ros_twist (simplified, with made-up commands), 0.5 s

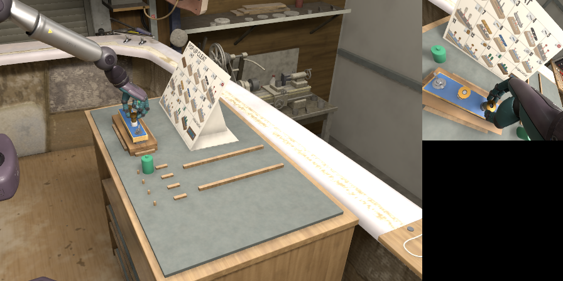R 557 145 120, -18 3 -98, 98 -10 -18, 19, tips 15 28 124, 24 62 125, 6 64 125, -10 41 57, -22 41 52. Base. Camera 266 -1140 792, 36 77 -52, 91 -42 0

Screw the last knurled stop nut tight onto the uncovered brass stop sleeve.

twist: {linear: {x: -0.002, y: -0.003, z: 0.000}, angular: {x: 0.00, y: 0.01, z: -2.01}}
gripper: {position: 0.004}
thumb: {thumb_x: 0.000, thumb_y: 0.000, thumb_z: 0.000}
index: {index_x: 0.000, index_y: 0.000, index_z: 0.000}
middle: {middle_x: 0.000, middle_y: 0.000, middle_z: 0.000}
ring: {ring_x: 0.001, ring_y: 0.003, ring_z: -0.002}
little: {little_x: 0.000, little_y: 0.000, little_z: 0.000}
cmd_vel: {linear: {x: 0.000, y: 0.000}, angular: {z: 0.000}}
